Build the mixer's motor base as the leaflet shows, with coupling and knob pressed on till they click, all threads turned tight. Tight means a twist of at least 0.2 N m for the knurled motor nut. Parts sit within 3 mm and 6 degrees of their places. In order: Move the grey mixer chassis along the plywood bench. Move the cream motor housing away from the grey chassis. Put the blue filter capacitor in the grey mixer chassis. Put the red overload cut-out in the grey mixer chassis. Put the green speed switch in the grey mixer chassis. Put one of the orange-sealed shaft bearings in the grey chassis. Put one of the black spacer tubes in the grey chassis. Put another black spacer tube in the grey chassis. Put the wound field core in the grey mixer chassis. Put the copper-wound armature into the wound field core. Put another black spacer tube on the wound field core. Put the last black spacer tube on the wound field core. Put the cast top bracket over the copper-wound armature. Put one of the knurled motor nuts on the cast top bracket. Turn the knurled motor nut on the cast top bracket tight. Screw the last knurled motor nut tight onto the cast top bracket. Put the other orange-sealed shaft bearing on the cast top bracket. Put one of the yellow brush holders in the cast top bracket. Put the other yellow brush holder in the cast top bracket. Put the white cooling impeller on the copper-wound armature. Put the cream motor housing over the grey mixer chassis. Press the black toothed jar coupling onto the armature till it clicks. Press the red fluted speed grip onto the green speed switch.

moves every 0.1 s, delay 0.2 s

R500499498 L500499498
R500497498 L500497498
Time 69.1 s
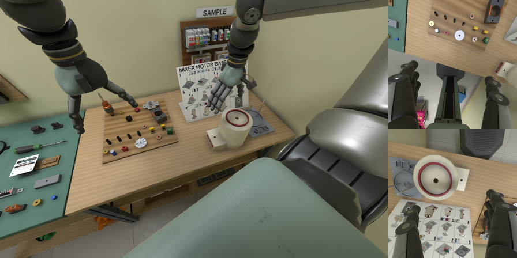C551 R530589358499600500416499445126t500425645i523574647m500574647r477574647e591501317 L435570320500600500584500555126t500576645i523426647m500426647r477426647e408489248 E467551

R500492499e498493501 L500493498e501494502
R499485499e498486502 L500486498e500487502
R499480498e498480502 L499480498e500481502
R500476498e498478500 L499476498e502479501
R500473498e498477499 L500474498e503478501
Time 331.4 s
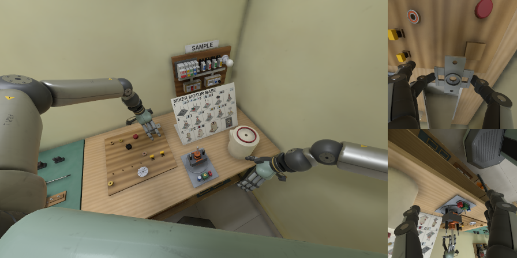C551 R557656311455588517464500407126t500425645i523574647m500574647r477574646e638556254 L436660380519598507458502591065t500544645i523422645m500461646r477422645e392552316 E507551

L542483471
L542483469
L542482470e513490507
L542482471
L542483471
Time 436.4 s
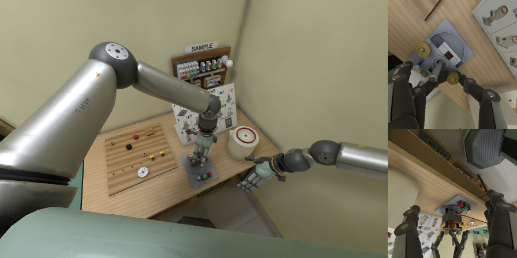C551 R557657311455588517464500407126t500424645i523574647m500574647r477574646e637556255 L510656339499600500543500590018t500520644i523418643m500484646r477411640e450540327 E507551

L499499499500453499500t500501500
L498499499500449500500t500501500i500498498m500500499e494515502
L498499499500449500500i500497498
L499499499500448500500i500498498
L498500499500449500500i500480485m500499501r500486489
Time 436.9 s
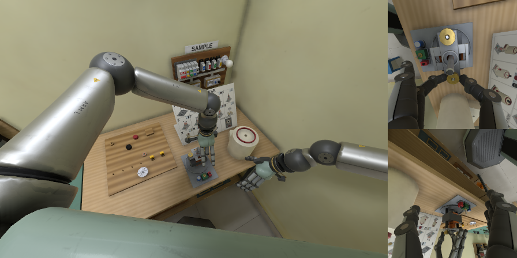C551 R556657311455588517464500407126t500424645i523574647m500574647r477574646e637556255 L510656339500600500470500595022t500522644i523417644m500482645r477411640e446546328 E507551

L498500499500449500500m500498501e497512501
L499499499500455500500t500496499i500484488m500506499r500490492
L499499499500483500500t500491497i500496497m500514495r500501500
L499500498500514500500t500488496i500503503m500518493r500506505
L498499499500536500500i500506505r500506505
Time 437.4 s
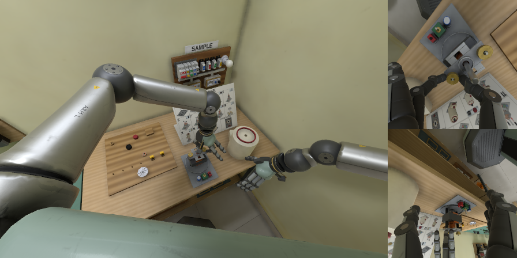C551 R557657311455588517464500407126t500424645i523574647m500574647r477574646e637556255 L510655339500600500408500539021t500521644i523401633m500483646r477399631e444553328 E507551

L499499499500547500500t500489497i500507505r500506505
L499499499500550500500i500506504r500506505e508485499
L499499499500551500500i500505503r500505504
L499499499500552500500i500505503
L499499499500551500500i500506503m500516494
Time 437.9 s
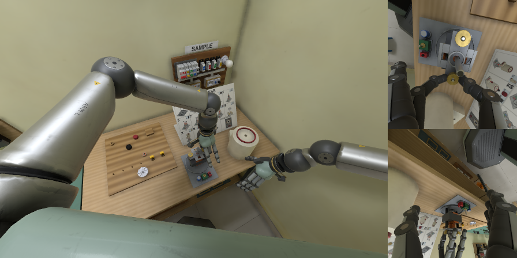C551 R557657311455588517464500407126t500424645i523574647m500574647r477574646e637556255 L510656339500600499459500591018t500520644i523410639m500484645r477408638e445549328 E507551

L500499499500551500500e510484497
L500499499500545500500t500492498m500512496
L500499499500518499500t500497499i500498499m500504499
L500499498500486499500t500501500i500496498m500500499
L499499498500464500500m500500499
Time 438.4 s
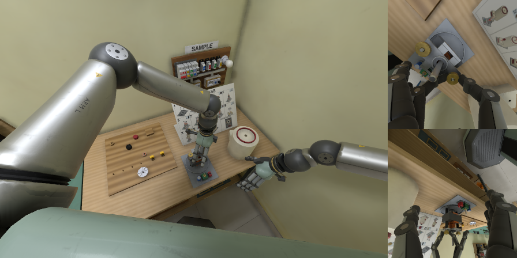C551 R557657311455588517464500407126t500424645i523574647m500574647r477574646e637556255 L510656339500600500543500590018t500520644i523417642m500484646r477412641e450541327 E507551

L499499499500453500500t500501500m500500499
L499500499500450500500e495514502
L498500499500449500500
L498499499501449500500r500499499
L498499499501448500500t500501501i500484488m500498502r500486489
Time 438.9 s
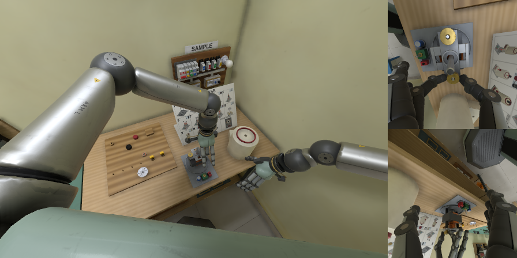C551 R556657311455588517464500407126t500424645i523574647m500574647r477574646e637556255 L510656339500600499471501596022t500522644i523413641m500482645r477412641e446546328 E507551

L498499499500449500500m500501502r500485488
L499500499500455500500t500496499i500490492m500505499r500487490e499511500
L499500499500482500500t500489497i500502502m500514495r500496497
L499499499500514500500t500486495i500506505m500518492r500503502
L499499499500536500500i500506505r500507505
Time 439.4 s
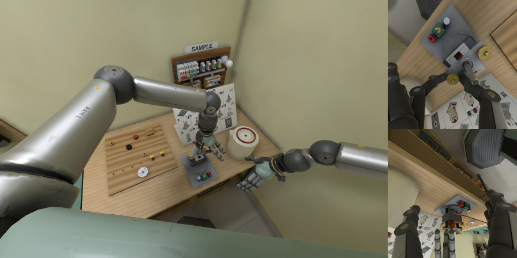C551 R557657311455588517464500407126t500424645i523574647m500574647r477574646e637556255 L510656339500600500408500539021t500521645i523399631m500483646r477401632e444554328 E507551

L499498499500546500500t500488496i500506505m500518493r500506505
L499498499500550500500i500507505r500507505e507485499
L499498499500551499500i500507505r500507504
L500498499500551499500r500505504
L500499499500552500500i500503502r500505503e509485498
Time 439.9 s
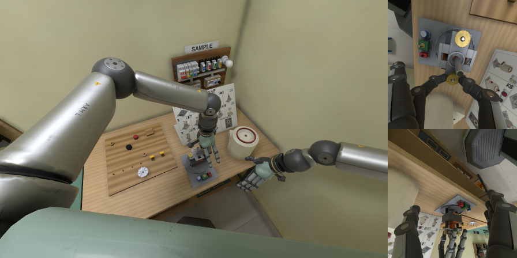C551 R557657311455588517464500407126t500424645i523574647m500574647r477574646e637556255 L510656339500600500458500591018t500519644i523409638m500484646r477409639e446549328 E507551

L500499499500551500500m500517493r500505503
L500498499500545500500t500491497m500513495r500502501
L500498498500517500500t500497499i500499500m500505499r500498499
L500499498500486500500t500501500m500500499r500496498
L500499498500464499500m500499500e497509501
